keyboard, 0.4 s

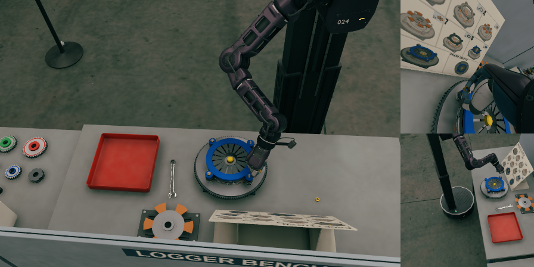R 118 1192 671, 0 100 0, -65 0 -76, 3, tips 14 27 90, 15 49 92, 5 37 54, -8 35 48, -18 34 44. Base. Camera 2170, -6 81 58, 100 7 0

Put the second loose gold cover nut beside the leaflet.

> d36 f9 s5 q12 x3
